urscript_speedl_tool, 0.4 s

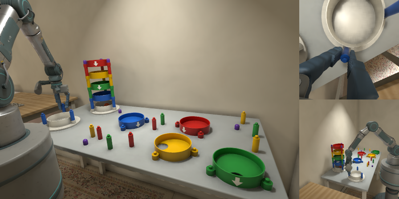R -598 319 1028, 0 100 0, -97 0 -22, 20. Base. Camera 397, -2 28 96, 100 6 0

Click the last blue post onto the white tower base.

speedl(in_tool([0.003, 0.000, 0.023, 0.00, 0.00, 0.00]), a=5)
rq_move(255)
set_base([0.000, 0.000, 0.000])
